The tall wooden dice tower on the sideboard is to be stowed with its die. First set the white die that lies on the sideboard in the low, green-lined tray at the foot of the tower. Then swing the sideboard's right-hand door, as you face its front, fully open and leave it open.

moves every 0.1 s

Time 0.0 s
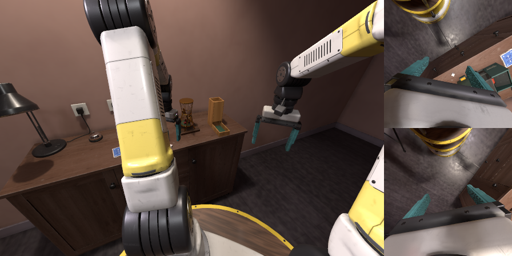C532 R576596370500600500407500537110e574490291 L469614410500600500407500538110e468496337

R500499499 L500499499500500500460
L500505505502501499460
L498513514506502497460
L497522523510502496500
L496528530513503494500
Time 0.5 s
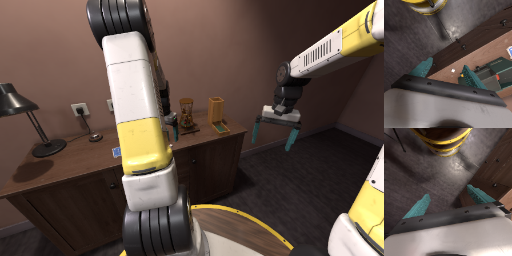C532 R576596371500600500407500537110e574490291 L468622418505599510409501540078e467499341

L496529534514504494460
L495529534514503494464
L496527531513503494500
L496524527512503495500
L497519523510502496500
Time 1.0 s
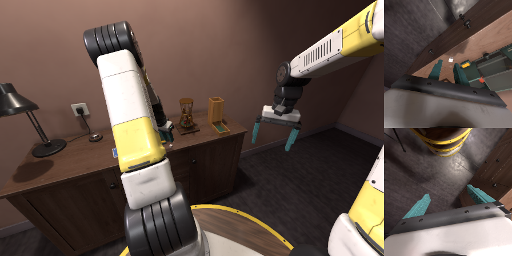C532 R576596371500600500407500537110e574490291 L466637436516594531411500546034e455509351

R501500498 L498515519509502496500
L499509512506501497500
L499503504503500499500
hold
hold
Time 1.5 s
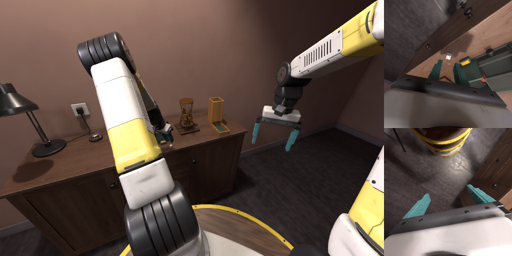C532 R576596370500600500407500537110e574490291 L465641440520591537412500547034e448515354

hold
hold
L501499498
L501498497
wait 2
L501501499
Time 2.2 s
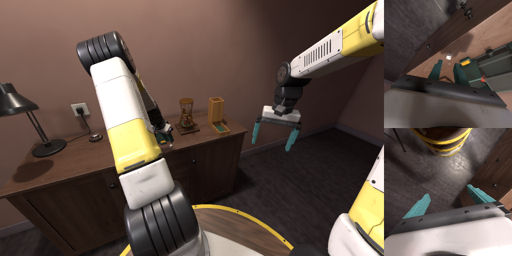C532 R576596370500600500407500537110e574490291 L465641440520591537412500547034e448515354

L502510502500501500500
L504519504
L504522505500501500500
L503520505
L503516504500501500500
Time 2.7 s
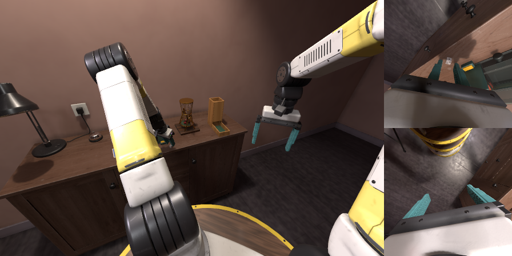C532 R576596370500600500407500537110e574490290 L467650442520591537412500548034e447521360

L503512502
L502506501501501500500
hold
hold
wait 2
L500498498500500500466
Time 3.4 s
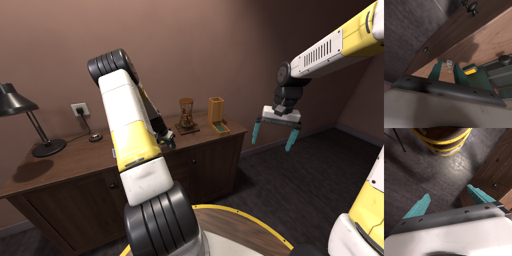C532 R576596370500600500407500537110e574490290 L468654443521591537413500550034e446524362

hold
L500499499
hold
hold
hold
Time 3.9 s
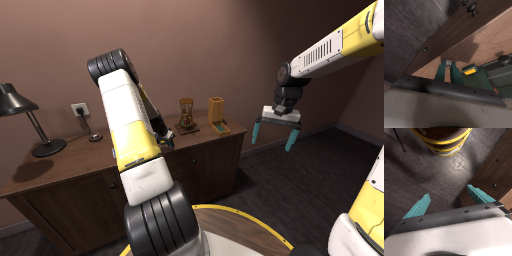C532 R576596370500600500407500537110e574490291 L467654443521591537413500550015e446524362

L501491499
L502477498500499500500
L511469502
L526471510500498500500
L539480517500497500500
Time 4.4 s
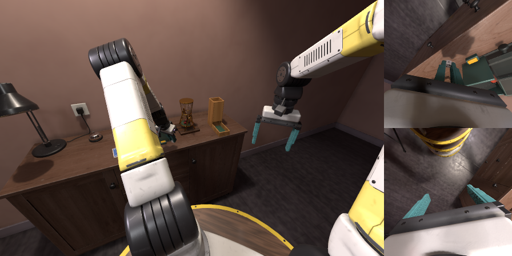C532 R576596370500600500407500537110e574489291 L473643446521590537412500548015e453517359

L545490520500497501500
L547496521500497501500
L548497522501497500500
L547497522501497500500
L547497521500497500500
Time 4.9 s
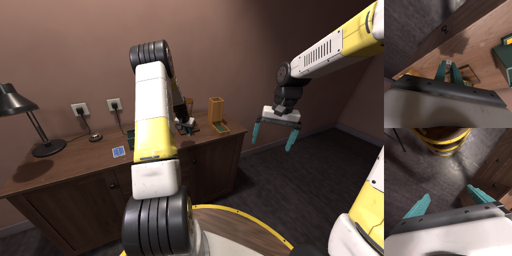C532 R576596370500600500407500537110e574489290 L499640458518591538410500543015e475519367

R500499499 L548496521500497500500
L548497522501497500500
L547497522501497500500
L547497522501497500500
L547497522501497500500
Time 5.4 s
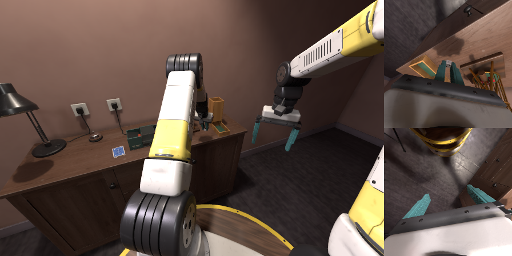C532 R576596370500600500407500537110e574489290 L525639471516591539407500538015e497527373

L547497521500498501500
L544497520500498500500
L539497518501497500500
L533498515
L527498511501499500500
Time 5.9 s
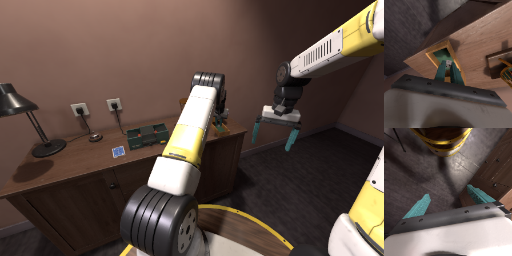C532 R576596370500600500407500537110e573489290 L548638482514591539406500533015e514542377

L517498507
hold
hold
L499499499
hold
L500499499
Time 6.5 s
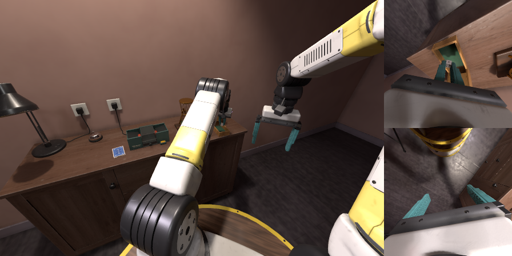C532 R576596370500600500407500537110e573489290 L553638484514591540406500533015e517546377

L500501499
L500511500
L500521502500501500500
R500500499 L501525503
L501524503
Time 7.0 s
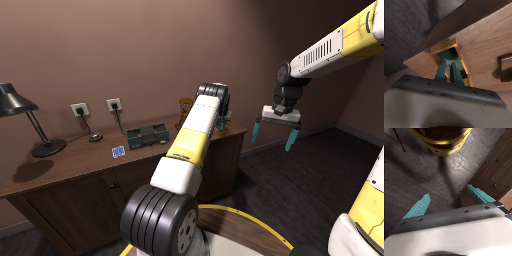C532 R576596370500600500407500537110e574489290 L553646485514591540406500534015e517552379

L501519502
L500513501
L500506500
hold
hold
hold
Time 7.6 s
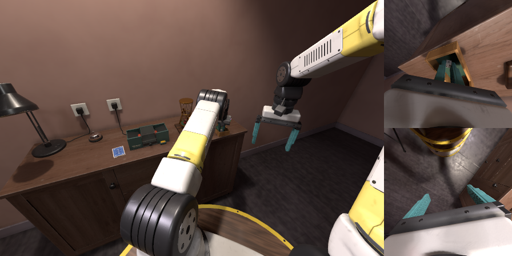C532 R576596370500600500407500537110e573489290 L553652486514591540406500534015e517557381

hold
hold
L499500499
hold
hold
L499500499500500500510
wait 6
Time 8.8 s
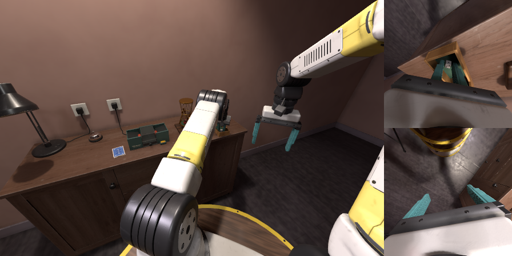C532 R576596370500600500407500537110e574489290 L553653486514591540406500534025e517557381

hold
L499498498
R498501500501500500460 L499496498
R492510507502497500460 L499487496
R484520515504495500460 L497476493
R477529522506493500500 L490467489500499500500
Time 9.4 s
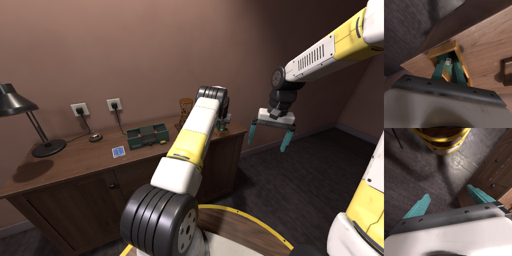C532 R573601374500600503406499534110e573491294 L552647485514591540406500534025e517552380

R473534526507491500500 L481464484499498500500
R471536528507491500469 L471470479498497500500
R470536528508491500500 L462479476497496501500
R470536529508490500500 L458485475497495501500
R471536529508491500500 L457487475497495500500
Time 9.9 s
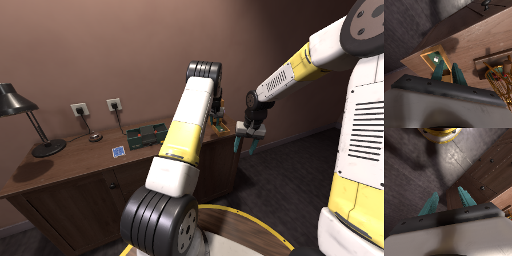C532 R557621390498599515401496516058e569498311 L536633474511592538404500528025e508530372

R471536529508491500500 L456488475496495501500
R471536528508491501500 L456488475496495501500
R471536528508491501500 L456488475497495501500
R471535528508490500500 L456487475497495501500
R471535528508490500500 L458487475496495501500
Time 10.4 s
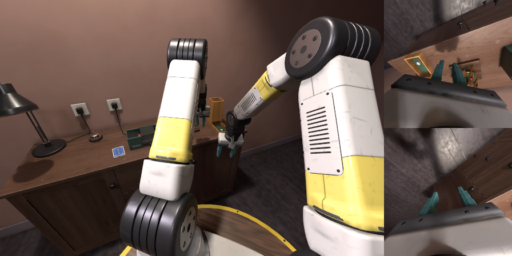C532 R541641406494596527400495498058e561510330 L511627460507594534402501518025e496515363

R471536529509491500500 L459488476496495501500
R471536529509491500500 L463489478497496501500
R471535528508491501500 L467490481498496501500
R472535528508491500500 L474492484498497500500
R471536529508491500500 L480494487498498500500
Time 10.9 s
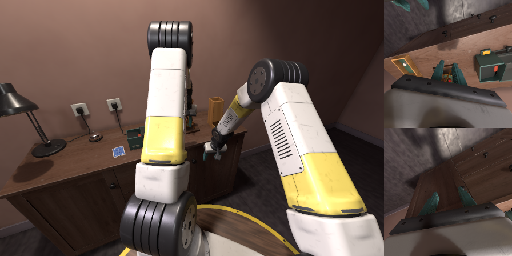C532 R525662422488591539402496480058e549529345 L492621450504595530401501511025e487507355

R470536529508490500500 L489496493
R472535528508491500500
R474535528507492501500
R475535528506493501500
R481532526505495500500 L501499498
